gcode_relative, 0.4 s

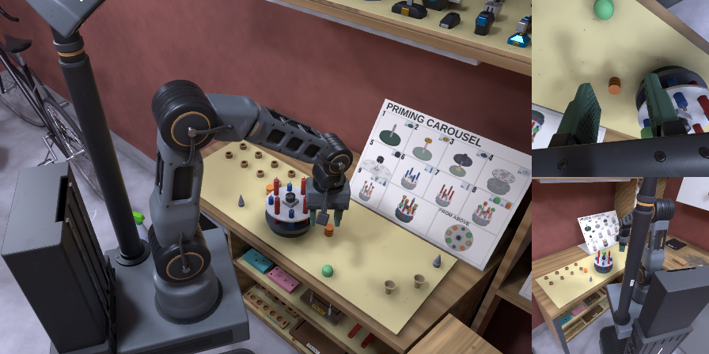R 404 40 150, -1 1 -100, -96 29 1, 46. Base. Camera 79 -675 922, 19 74 -64, 97 -26 -2

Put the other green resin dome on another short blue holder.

G91 G1 X-3.5 Y-42.6 Z-64.7
